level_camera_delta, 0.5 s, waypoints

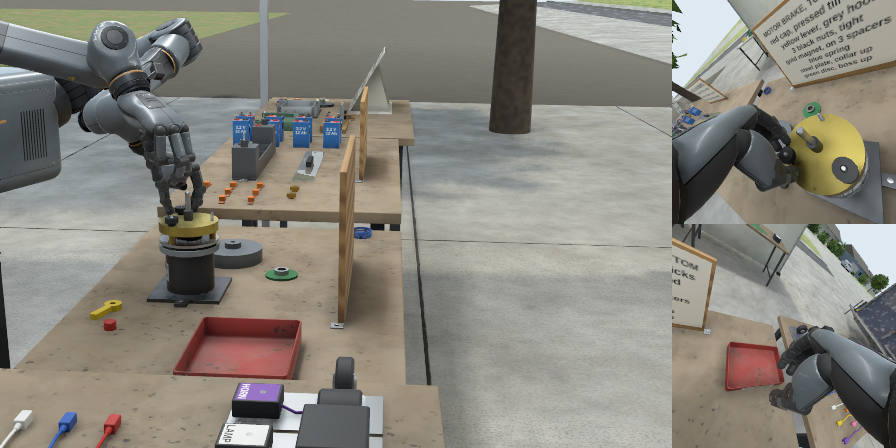R -267 299 1360, 1 100 0, 77 0 -64, 33, tips 17 22 123, 26 71 125, 6 72 125, -13 41 67. L -301 427 1657, 0 100 0, -77 0 -64, 33, tips 17 -22 123, 26 -72 125, 6 -71 124, -13 -41 62. Base. Camera 591, 0 27 96, 100 -1 0

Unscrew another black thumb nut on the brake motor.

R500500500t500500501i500500500m500500500r500500500 L502499500499552500499t500500500i500501500m500499500r500501505
